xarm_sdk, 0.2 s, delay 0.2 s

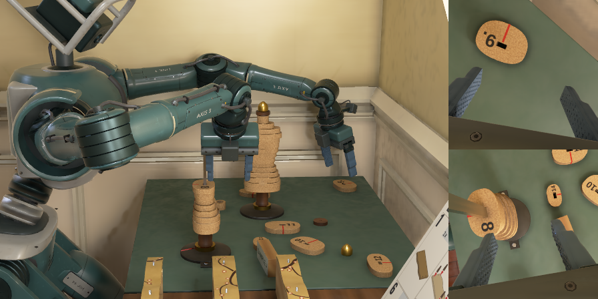R 379 -187 194, 0 46 -89, 100 -2 -1, 63. L 690 223 78, 24 12 -96, 44 -90 0, 92. Base. Camera 318 -1600 644, 4 96 -27, 100 -4 0
right.set_servo_cartesian([378.9, -187.2, 193.5, -179.7, -27.2, 88.8])
right.set_gripper_position(490)
left.set_servo_cartesian([689.5, 222.6, 78.1, -179.9, -15.8, 25.8])
left.set_gripper_position(714)
base.move(0.0, 0.0, 0.0)

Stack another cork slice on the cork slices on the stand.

right.set_servo_cartesian([474.9, -200.5, 184.8, -180.0, -9.7, 88.9])
left.set_servo_cartesian([712.3, 274.9, 39.8, -179.9, -24.9, 15.6])
